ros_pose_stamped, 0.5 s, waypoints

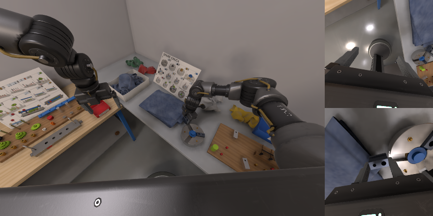R 521 -203 83, 3 1 -100, -94 -35 -3, 52. L 426 239 370, 0 0 -100, 22 -97 0, 110. Base. Camera 117 -3 762, 60 -3 -80, -6 -100 0
right_pose: {position: {x: 0.5211, y: -0.2026, z: 0.0826}, orientation: {x: -0.822, y: 0.569, z: -0.009, w: 0.011}}
right_gripper: {position: 0.0519}
left_pose: {position: {x: 0.4261, y: 0.2390, z: 0.3704}, orientation: {x: 0.994, y: 0.112, z: 0.001, w: 0.002}}
left_gripper: {position: 0.1100}
base: {forward: 0.0000, left: 0.0000, turn_left: 0.000}

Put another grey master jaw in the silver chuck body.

right_pose: {position: {x: 0.5150, y: -0.2043, z: 0.0586}, orientation: {x: -0.817, y: 0.577, z: 0.006, w: -0.014}}
right_gripper: {position: 0.0452}
left_pose: {position: {x: 0.4306, y: 0.2387, z: 0.3693}, orientation: {x: 0.994, y: 0.112, z: -0.001, w: 0.001}}
